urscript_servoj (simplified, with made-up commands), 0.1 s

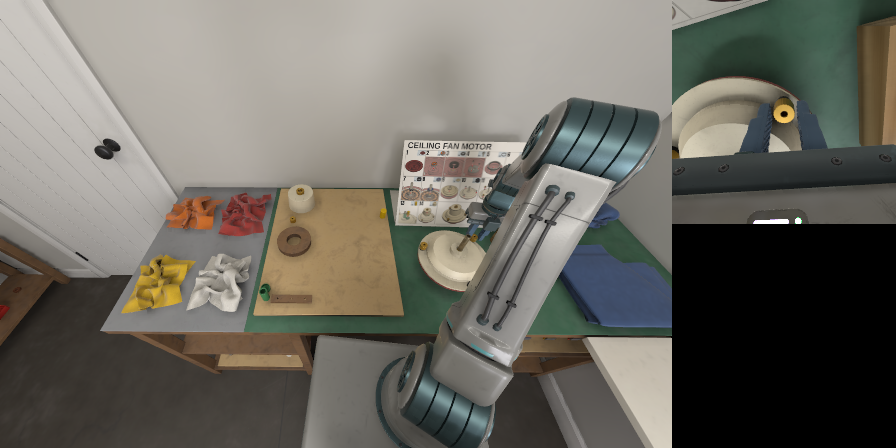R joints 24 36 -3 102 2 42 -23, 520 -232 89, 0 0 -100, -9 -100 0, 26. Torso joints 530. Base. Camera 0 158 717, 64 7 -77, 10 -99 0
servoj([0.4273, 0.6222, -0.0512, 1.7853, 0.0373, 0.7343, -0.4068])
rq_move(196)
set_torso([0.530])
set_base([0.000, 0.000, 0.0000])

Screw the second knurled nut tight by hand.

servoj([0.4269, 0.6212, -0.0518, 1.7853, 0.0377, 0.7351, -0.4056])
rq_move(255)
set_base([0.000, 0.000, -0.0003])
